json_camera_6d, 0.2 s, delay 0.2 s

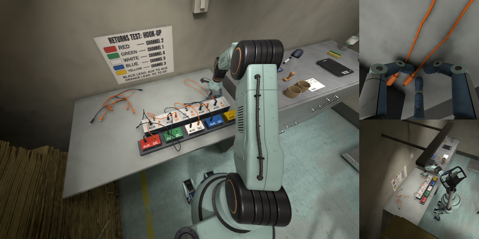R 232 -168 868, 0 53 85, 79 -53 33, 23, tips 0 -20 132, 17 9 132, -17 10 132. Base. Camera 1503, 0 -53 -85
{"arm": {"position": [0.232, -0.168, 0.868], "rotation": [-0.619, -0.665, 0.417, 0.785, -0.527, 0.325], "gripper": 0.023, "thumb": [0.000, -0.020, 0.132], "index": [0.017, 0.009, 0.132], "middle": [-0.017, 0.010, 0.132]}, "base": [0.000, 0.000, 0.000]}

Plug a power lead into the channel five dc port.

{"arm": {"position": [0.231, -0.167, 0.872], "rotation": [-0.618, -0.665, 0.419, 0.786, -0.526, 0.326], "gripper": 0.010, "thumb": [0.000, -0.013, 0.132], "index": [0.010, 0.006, 0.132], "middle": [-0.011, 0.006, 0.132]}, "base": [0.000, 0.000, 0.000]}
